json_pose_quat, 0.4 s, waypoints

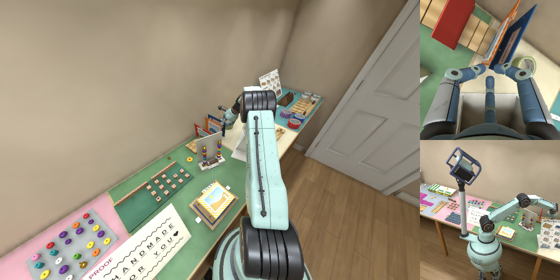R 513 -507 166, 50 -1 -87, 1 -100 1, 18, tips 0 -18 146, 14 8 147, -15 9 147. Base. Camera 28 150 741, 51 -54 -67, -73 -69 0
{"arm": {"position": [0.513, -0.507, 0.166], "rotation": [0.004, 0.966, 0.005, 0.259], "gripper": 0.018, "thumb": [0.000, -0.018, 0.146], "index": [0.014, 0.008, 0.147], "middle": [-0.015, 0.009, 0.147]}, "base": [0.000, 0.000, 0.000]}

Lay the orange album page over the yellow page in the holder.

{"arm": {"position": [0.547, -0.504, 0.111], "rotation": [0.010, 0.966, 0.006, 0.258], "thumb": [0.000, -0.017, 0.146], "index": [0.015, 0.009, 0.147]}}
